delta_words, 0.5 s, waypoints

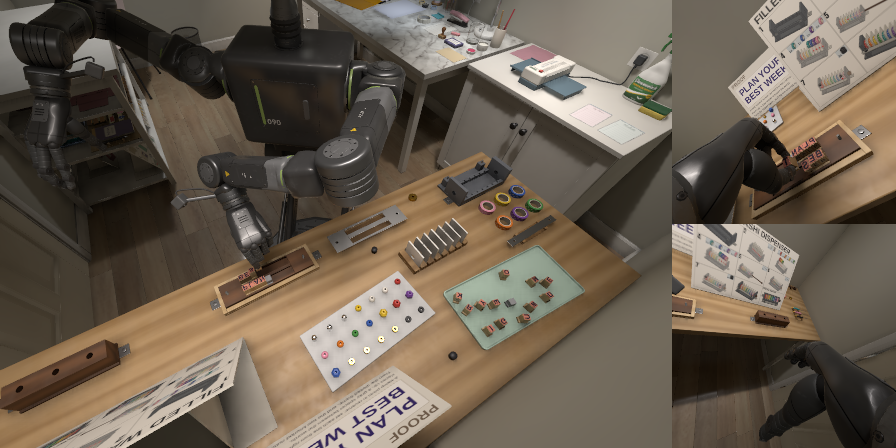R -548 454 494, 0 100 0, -15 0 -99, 96, tips 15 -12 123, 21 106 124, 4 106 125, -13 107 122, -28 104 102. L -189 622 347, 11 98 -17, -49 21 85, 4, tips 16 -33 124, 16 -58 126, 7 -45 63, -10 -42 56, -22 -42 51. Base. Camera 694, 0 81 59, 100 0 0

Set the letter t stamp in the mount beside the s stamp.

R right 0 tipaway 0t500500500i500500500r500500500 L down 24 away 1 tipaway 0 close 4t501490497i502511497m500500500r500500500l501501500 B500500500
